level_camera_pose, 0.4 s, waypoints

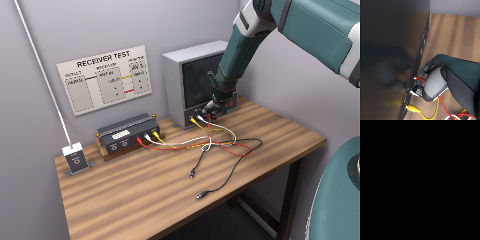R 64 529 888, -70 66 27, 71 61 34, 0, tips 17 36 106, 19 56 109, 6 45 62. Camera 568, -4 52 86, 100 8 0
R516632472430566527571561534000t500500500i500500500m500500500

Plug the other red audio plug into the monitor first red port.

R516632472430566527571561534005t500496500i499504500m500500501
